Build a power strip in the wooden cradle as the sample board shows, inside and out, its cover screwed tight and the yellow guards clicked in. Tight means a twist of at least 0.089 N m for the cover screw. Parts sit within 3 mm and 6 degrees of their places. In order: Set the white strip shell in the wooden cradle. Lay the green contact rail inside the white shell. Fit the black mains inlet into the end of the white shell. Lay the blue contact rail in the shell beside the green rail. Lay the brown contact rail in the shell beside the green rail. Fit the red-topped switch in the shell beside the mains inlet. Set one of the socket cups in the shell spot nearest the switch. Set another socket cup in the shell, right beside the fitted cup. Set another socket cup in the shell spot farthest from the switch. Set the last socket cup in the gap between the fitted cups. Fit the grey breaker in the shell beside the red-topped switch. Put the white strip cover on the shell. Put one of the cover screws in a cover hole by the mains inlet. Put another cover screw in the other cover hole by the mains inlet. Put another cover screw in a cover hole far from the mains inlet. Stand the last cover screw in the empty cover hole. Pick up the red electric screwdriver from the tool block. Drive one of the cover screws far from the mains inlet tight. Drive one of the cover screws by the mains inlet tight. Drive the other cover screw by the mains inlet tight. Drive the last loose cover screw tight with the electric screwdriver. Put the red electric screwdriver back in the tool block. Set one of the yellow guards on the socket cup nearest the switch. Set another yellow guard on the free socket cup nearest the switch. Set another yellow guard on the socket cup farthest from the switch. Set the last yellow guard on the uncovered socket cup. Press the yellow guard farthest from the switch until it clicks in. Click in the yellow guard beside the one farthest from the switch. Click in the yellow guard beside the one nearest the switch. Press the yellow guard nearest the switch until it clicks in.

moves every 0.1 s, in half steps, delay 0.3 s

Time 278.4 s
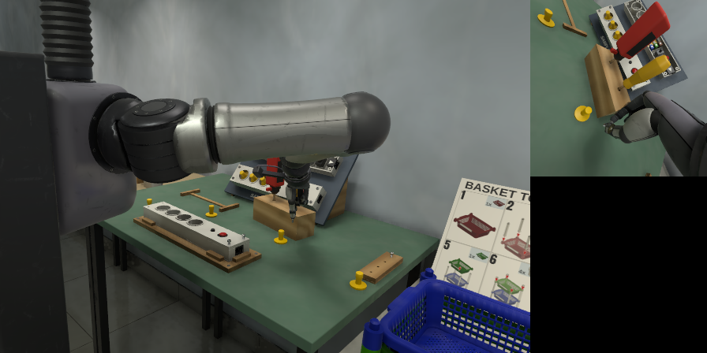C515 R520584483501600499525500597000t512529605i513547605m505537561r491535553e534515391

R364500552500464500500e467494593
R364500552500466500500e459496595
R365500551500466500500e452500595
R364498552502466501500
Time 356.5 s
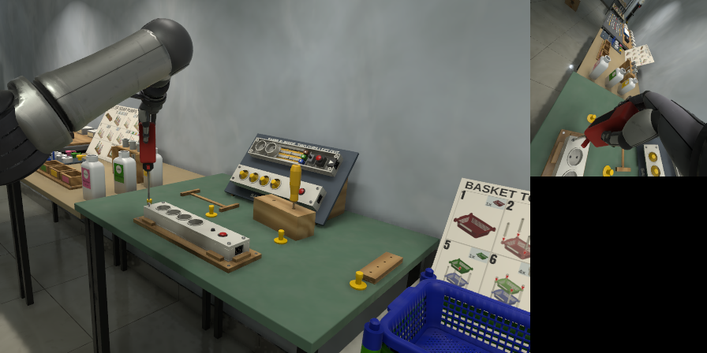C515 R421545509495600501462497593037t512518605i517569606m502566606r488566601e457491418

hold
R496500498
R496504498
R496510498
R496514498
R496514498
R496514498502500501500
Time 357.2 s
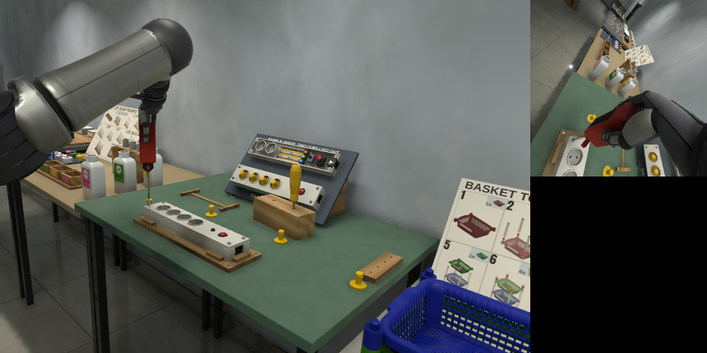C515 R420546509495600501462497593037t512518605i517569606m502566606r488566602e457491418

R497514497
R499516497
hold
hold
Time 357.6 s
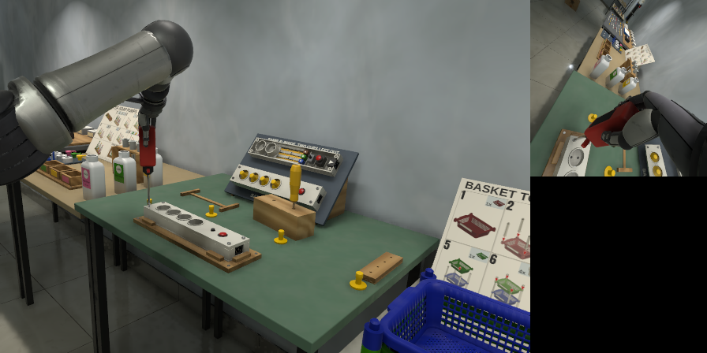C515 R420548509495600501462497592037t512518605i517569606m502566606r488566602e458492419

Rt498524493m502482494r501497500
hold
hold
R498514499
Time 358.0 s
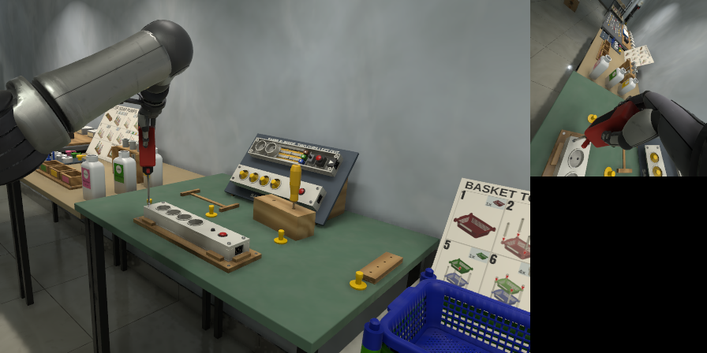C515 R420548509494600503462495592037t512518605i517569606m502566606r488566602e458492418

R498514499
hold
R500514500
hold
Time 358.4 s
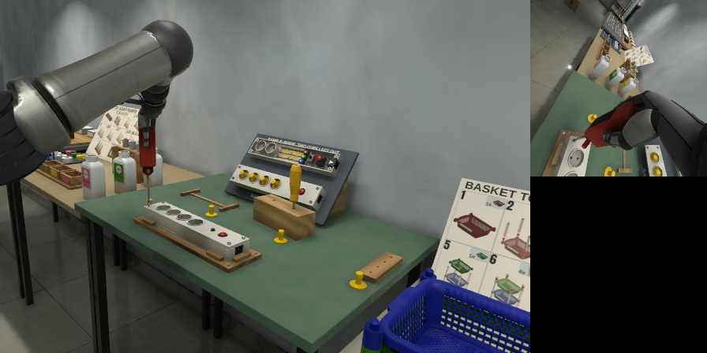C515 R420548509494600503462496592037t511518605i517569606m503566606r489567602e458492418

hold
hold
hold
R498512499
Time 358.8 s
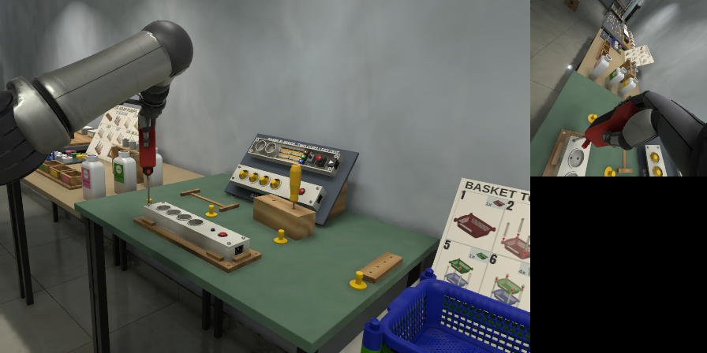C515 R420548509494600503462496592037t511518605i517569606m503566606r489567602e458492418

Rt502531488i500493499m501480493r500495499
R498514499t505545477i500482497m501475490r500493499
Rt506546475i500481497r500492499
R498514499t506547474i500480496m501472489
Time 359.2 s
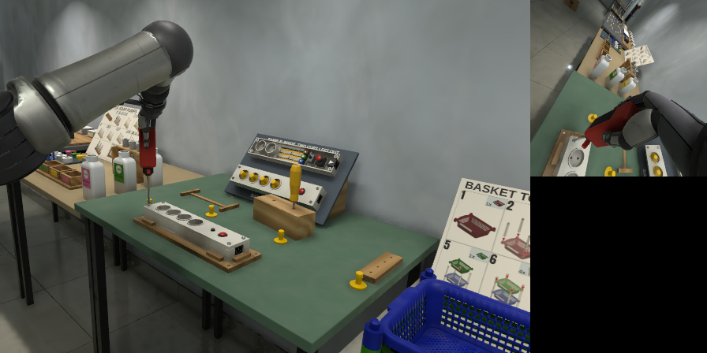C515 R420549509494600502462496592037t511518605i517569606m503566606r489567602e458492418

hold
Rt505547474
R497516501
hold
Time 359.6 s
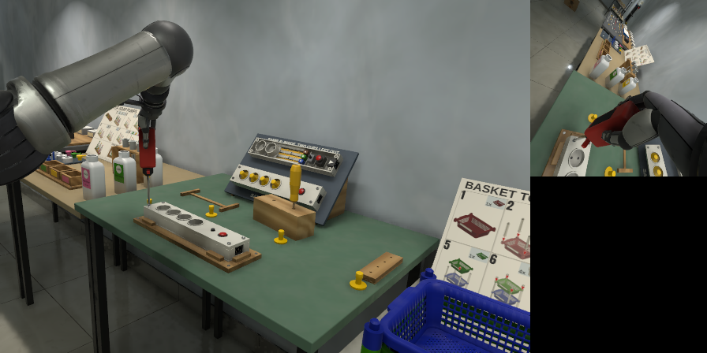C515 R420549509495600502462496592035t512519605i518567606m503566606r489566602e458492419

hold
hold
hold
R498514499
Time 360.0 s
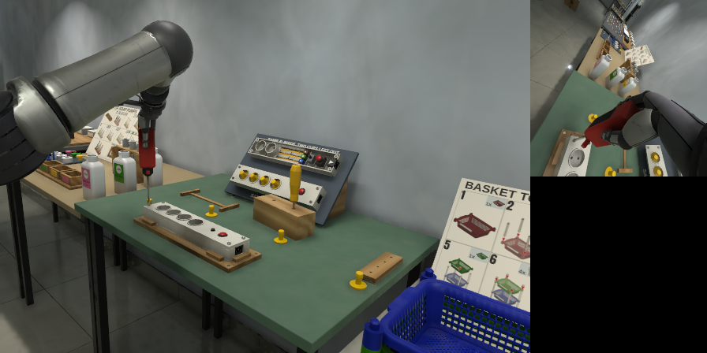C515 R420549509495600502462496592035t512519605i518567606m504566606r489566602e458492419

hold
R498516499
hold
hold
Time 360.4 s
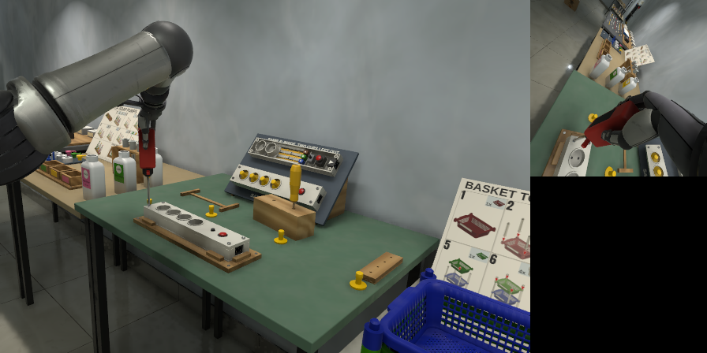C515 R420549509495600502462496592035t512519605i518567606m504566606r489566602e458492419

hold
hold
R500514500
R500516500
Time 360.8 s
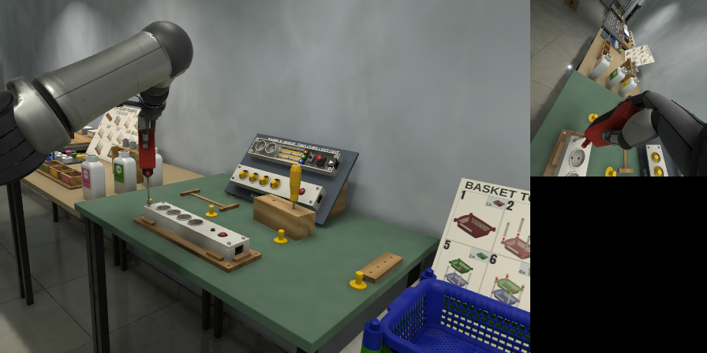C515 R420550509495600502462496592035t512519605i518567606m504566606r489566602e458492419

hold
hold
hold
R498516499
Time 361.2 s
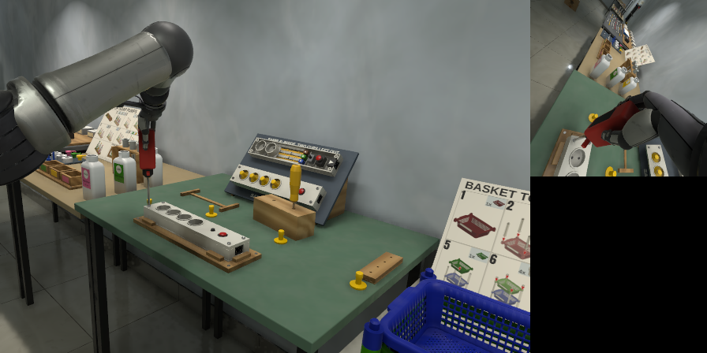C515 R420550509495600502462496592035t512519605i518567606m504566606r489566602e458492419

hold
hold
Rt509548473i499483496r501491498
hold
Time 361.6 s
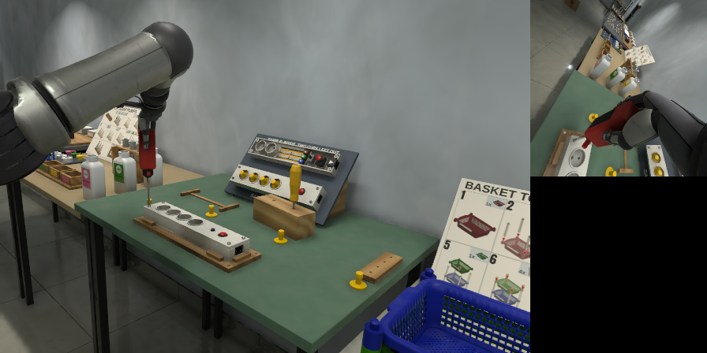C515 R420550509495600502462496592035t511518605i518567606m504566606r489567602e458492419

Rt517548473i498486497r500490498
Rt521548474i498489498
Rt526548474i498491499r497488499
Rt528548474
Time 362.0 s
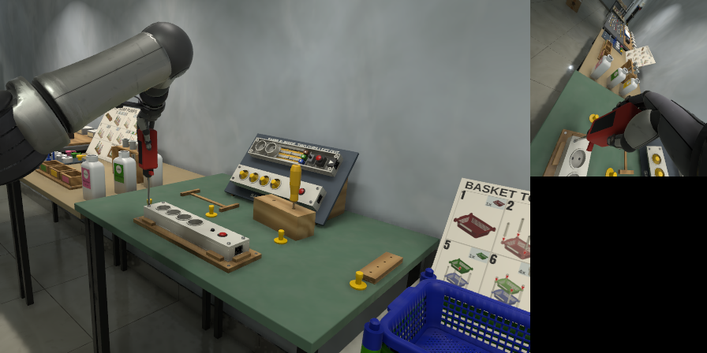C515 R420550508495600503461496592033t499518603i519563605m506566606r491571602e458493419

Rt528549473
hold
Rt528549471i497489497m497471488
R502512501496494500500
